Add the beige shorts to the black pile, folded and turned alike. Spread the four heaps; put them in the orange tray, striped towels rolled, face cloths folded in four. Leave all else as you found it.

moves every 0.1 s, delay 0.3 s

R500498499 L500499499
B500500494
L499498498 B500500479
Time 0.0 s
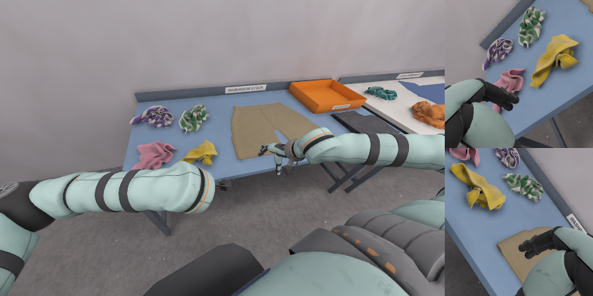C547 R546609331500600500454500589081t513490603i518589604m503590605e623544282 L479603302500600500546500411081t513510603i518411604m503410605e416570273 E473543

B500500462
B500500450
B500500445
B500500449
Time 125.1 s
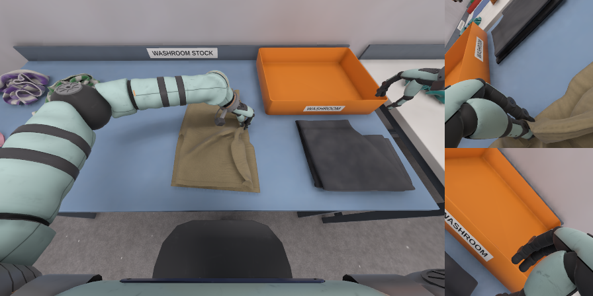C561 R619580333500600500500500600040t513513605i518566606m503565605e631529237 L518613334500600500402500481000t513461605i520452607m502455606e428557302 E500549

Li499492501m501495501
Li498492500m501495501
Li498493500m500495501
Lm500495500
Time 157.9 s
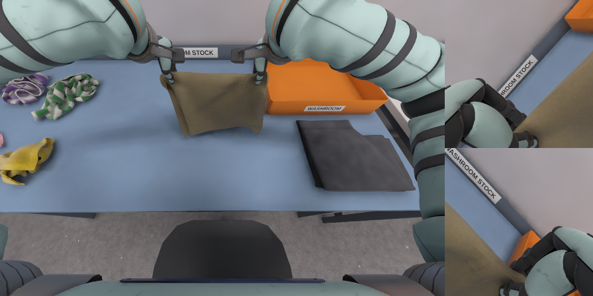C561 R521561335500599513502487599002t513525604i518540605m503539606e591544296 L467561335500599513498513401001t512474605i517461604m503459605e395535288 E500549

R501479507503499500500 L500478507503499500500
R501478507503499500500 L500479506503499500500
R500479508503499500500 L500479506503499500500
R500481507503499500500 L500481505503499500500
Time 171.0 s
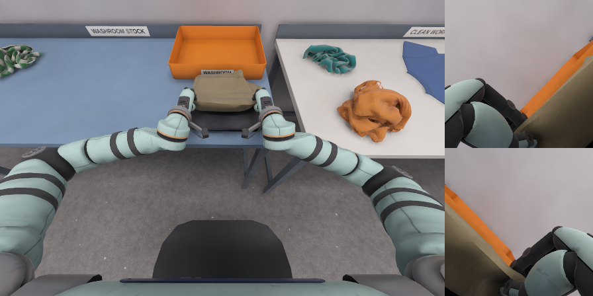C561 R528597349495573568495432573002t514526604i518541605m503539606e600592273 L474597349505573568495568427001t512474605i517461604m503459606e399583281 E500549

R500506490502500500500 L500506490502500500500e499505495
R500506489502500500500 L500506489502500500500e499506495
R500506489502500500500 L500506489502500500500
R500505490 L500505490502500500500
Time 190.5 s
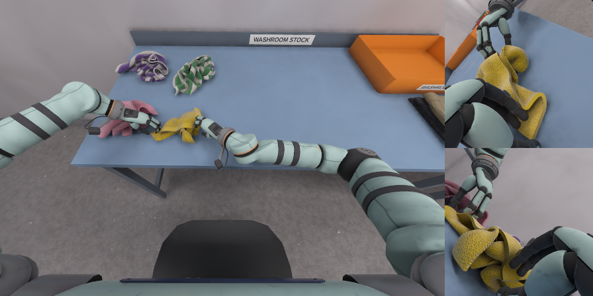C561 R479612330453577544444436552025t513521605i518558605m504558605e586590285 L432617330511599501402511487024t512479604i518442605m503442605e376564263 E500549

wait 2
Rt500506500i500496500m500496500 Lt500496500i500503500m500504500
Lt500494500i500504500m500505500
Rt500506500i500496500m500495500 Lm500505500
Rt500505500i500495500m500495500 L501500499500500500500t500494500i500504500m500505500
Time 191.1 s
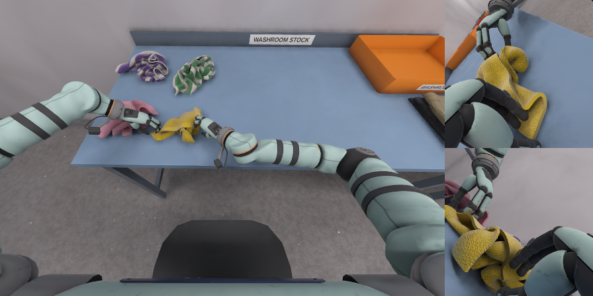C561 R479612330453577544444436552025t513521605i518558605m504558605e586590285 L432617330511599501402511487024t512479605i518442605m503442605e376564264 E500549

Rt500505500m500495500 Lt500494499i500504500m500505500
Rt500505500i500495500m500495500 Lt500494499i500504500m500505500
Rt500505500i500495500m500495500 Lt500494500i500504500m500505500
Rt500505500i500495500m500495500 Li500504500m500505500
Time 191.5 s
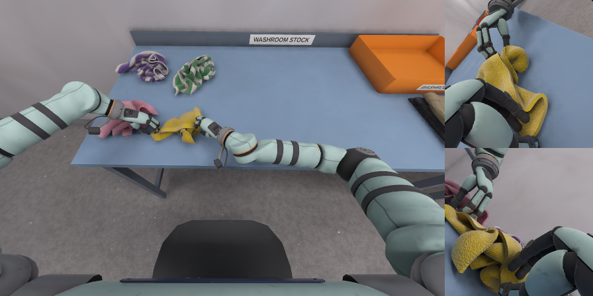C561 R479612330453577544444436552014t513527605i518553605m504553605e586590285 L432617330511599501402511487015t513474605i518446605m503447605e376564264 E500549

Rt500505500i500495500m500495500 Lt500496500i500505500m500506500
Rt500505500i500495500m500495500 Lt500494500i500505500m500506500
Rt500505500i500495500m500495500 Lt500494500i500505500m500507499
Rt500506500i500494499m500495500 Lt500493500i500506500m500502499
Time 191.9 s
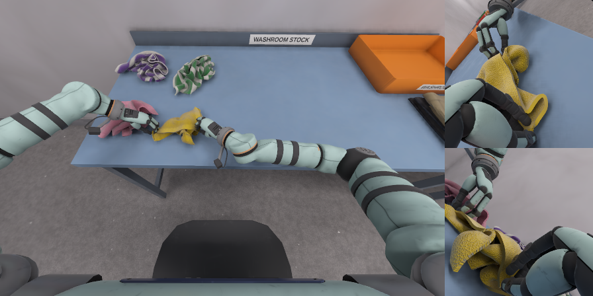C561 R479612330453577544444436552002t513532605i518547605m504547605e586590285 L433617330511599501402511487005t513469605i518451605m503452606e376564263 E500549

Rt500506499i500495499m500498500 Lt500497499i500507499
Rt501516494i499489496m500495497 Li500508498
Rt504531485i497480490m501490494 Lt500489497i499506498m501505498
Rt507542474i496473483m501485491 Lt502471490i498514494m501510496
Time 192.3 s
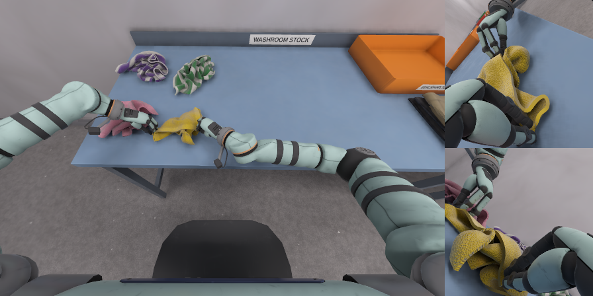C561 R479612330453576544444436552000t513535606i518544606m504542606e586590285 L433617330511599501402511487001t513467606i518454606m503455607e376564264 E500549

Lt505458479i497522488m501515493
Lt507453472i497526484m501517491
Ri496476485 Lt507454472
hold
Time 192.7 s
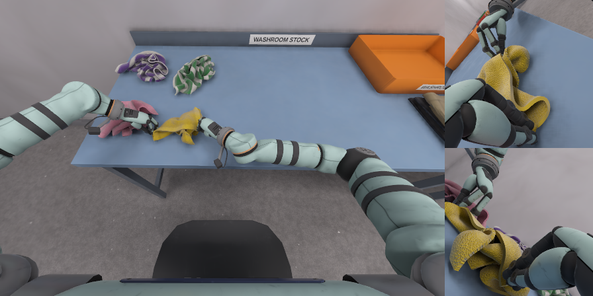C561 R479612330453577544444436552000t511542604i518540605m502539604e586590285 L433617330511599501402511487000t513468606i517457606m503455606e376564264 E500549

Li497524485
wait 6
Rt507533477
hold
hold
hold
hold
R501493500499501499500 L501495499500498500500
R502487499498502498500 L502490499500495500500
R503486498498503498500 L502486499500494499500
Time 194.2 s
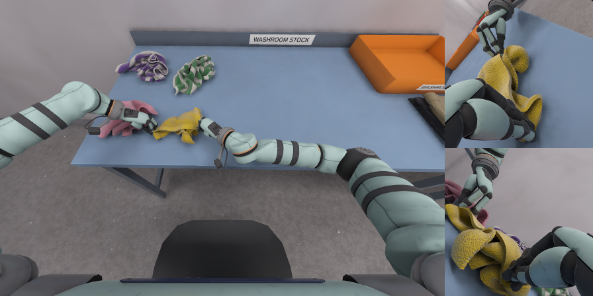C561 R479612330453577544444436552000t512545603i518540605m504538604e586590285 L432617330511599501402511487000t514466606i518459605m504458606e376564263 E500549

R503486498498502498500e500486509 L503485499501495499500
R503486499497502497500 L503486499501495499500
R503486499497502497500 L502486499500495499500e497489498
R503486499498502498500 L502486499500495499500e498490499
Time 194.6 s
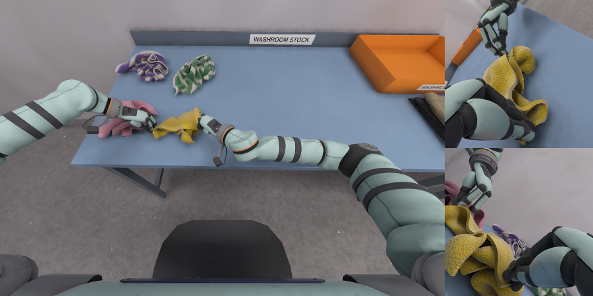C561 R480609330456579544444438555000t512545603i518540605m504538604e586587286 L433614330512599501403512481000t514466606i518459605m504458605e375562262 E500549

R503486498498503498500t501492502i499502501m500504501 L502486499500494499500
R503486498497503497500t500492501i500502501 L502486499500494499500
R502487498497502497500 L502487499500495499500
R502491499t500495500i501499500 L502492499
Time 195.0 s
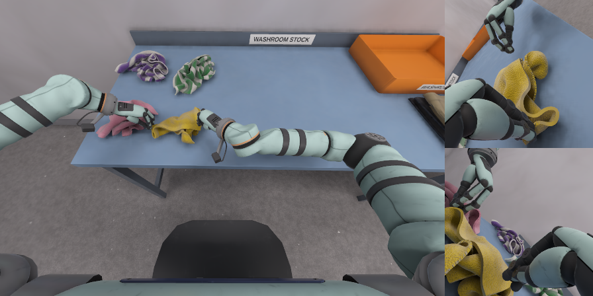C561 R481603330460582541444443560000t512545603i518540605m504538604e586581290 L434608330513599503405513473000t514466606i518459605m504458605e373558260 E500549

Rt499499499i500497499m499501500
Rt499497500i501499500m499502501
L501498499
Rt498497500
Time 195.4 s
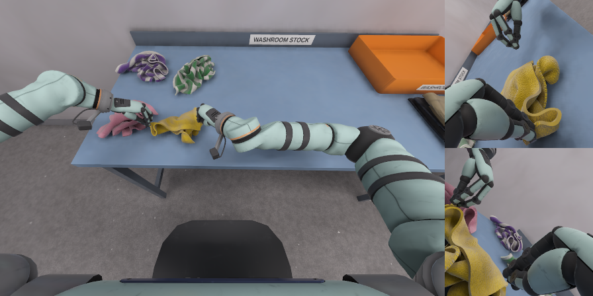C561 R482599329465585540444447563000t512541602i519543606m504539604e585577293 L434604330514599504407514467000t513466606i518459605m504458605e372555259 E500549

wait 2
Rt498498500
R500500498501501501500t498497500i501501500m500503501
R498502495503505502500t497489501i502507502m499509502
R497504492504509503500t497479501i502517503m499515502
R497505492505510503500t497475501i502521503m499518502
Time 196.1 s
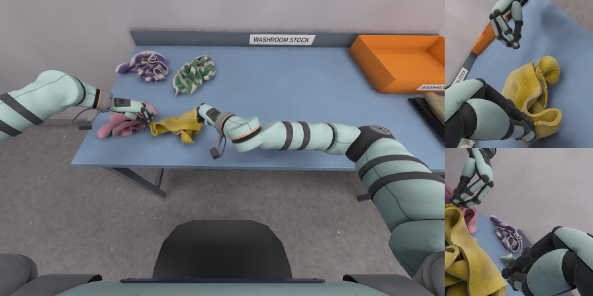C561 R482599329465585540444447563000t512541601i520541605m503539604e585577292 L434604330514599504407514467000t513466606i518459605m504458605e372555259 E500549

R497505492505510503500t499482501i499517501m500515501
R497506492505509503500t501491501i499513500m501510500
R497506492505509503500i499509499e485521489
R497505492505510503500t502500501i499506499e484520489
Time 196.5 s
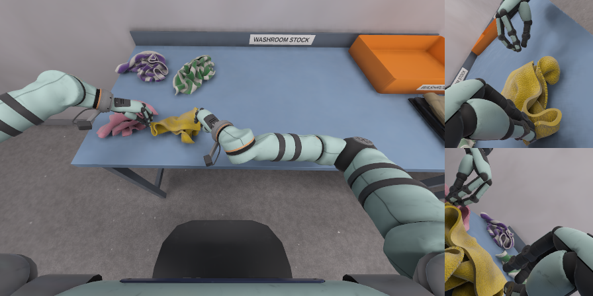C561 R480601327466581548453441566014t510525602i522552608m502551606e581587289 L434604330514599504407514467000t513466606i518459605m504458605e372555259 E500549

R497505494504509503500i499504499
R497506498t501501501i499503498
R498506502
R499506504501500500500
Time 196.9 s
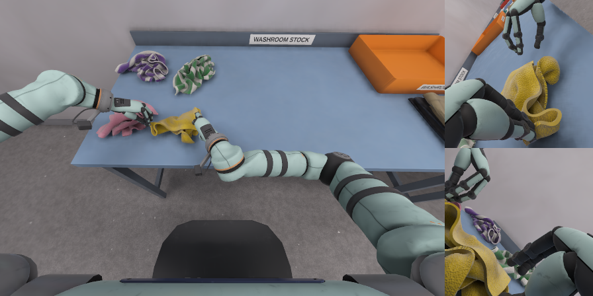C561 R479604324471576558466435568032t510516603i520561609m503561606e574597283 L434604330514599504407514467000t513466606i518459605m504458605e372555259 E500549

R499507504t501501501i499499498
R499506504
R499505504
R498502505
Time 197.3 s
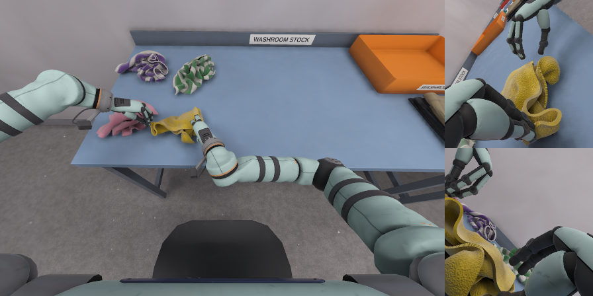C561 R478607325472574561469433567032t511517604i519563607m503561606e572600282 L434604330514599504407514467000t513466606i518459605m504458605e372555259 E500549

R498499505
R498498505
R498498505
R498499505e498494506
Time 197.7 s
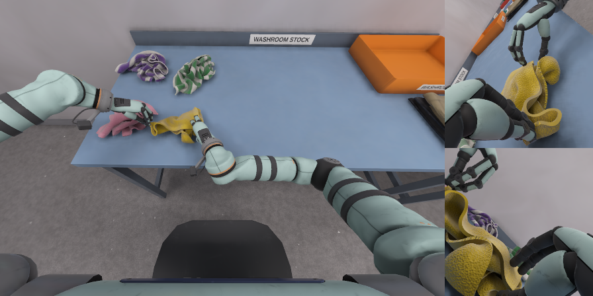C561 R477610328472574561469433567031t512518605i518561606m503561606e571599282 L434604330514599504407514467000t513466606i518459605m504458605e372555259 E500549

R498499505
R498498505
R498498505
R498498505
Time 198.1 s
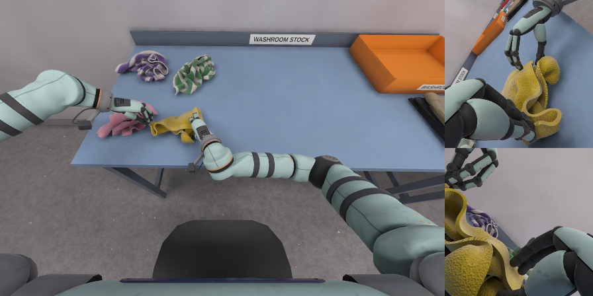C561 R475610330472574561469433567030t512518605i518561606m503561606e570598284 L434604330514599504407514467000t513466606i518459605m504458605e372555259 E500549

R499498504
R500499502
hold
R501498499
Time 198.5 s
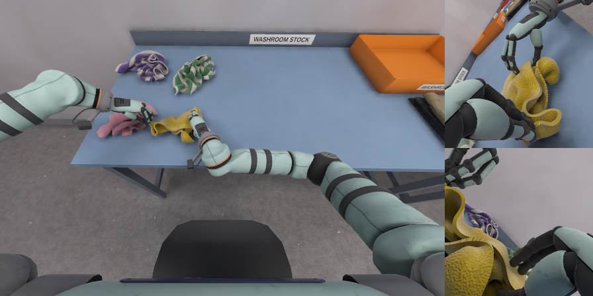C561 R474610333472574561469433567030t512518605i518561606m503561606e568597285 L434604330514599504407514467000t513466606i518459605m504458605e372555259 E500549

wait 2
Rt501502500i500496500m500497500
Rt501505500i500493500m500494500
hold
Rt500505500i500493500m500494500
Rt500505500i500493500m500494500
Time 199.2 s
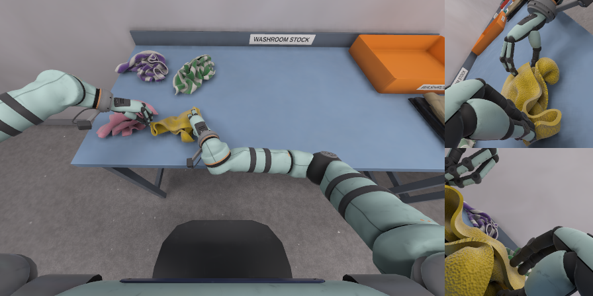C561 R474610334472574561469433567030t512518605i518560606m503561606e568596285 L434604330514599504407514467000t513466606i518459605m504458605e372555259 E500549

Ri500493500m500494500
Rt500505499i500492499m500494499
Rt500505500i500492499m500493499
Rt500505500i500493499m500494500
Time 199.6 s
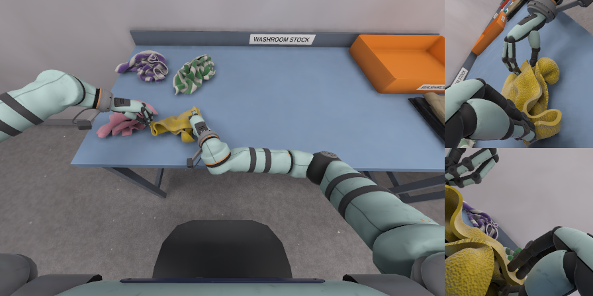C561 R474610334472574561469433567017t513524605i518552606m503553606e568597285 L434604330514599504407514467000t513466606i518459605m504458605e372555259 E500549

Rt500505500i500493499m500495500
Rt500508500i499492498m501494500
Rt500509499m501494499
Rt501509499m500494499
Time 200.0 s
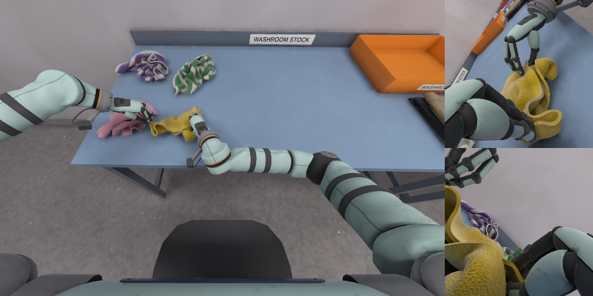C561 R474610334472574561469433567008t513526605i518546606m503546605e568597285 L434604330514599504407514467000t513466606i518459605m504458605e372555259 E500549

Rt502517494i498488495m500495497
Rt504531485i497478489m501490494
Rt507542474i495470482m502486491
Rt507542474i496470481
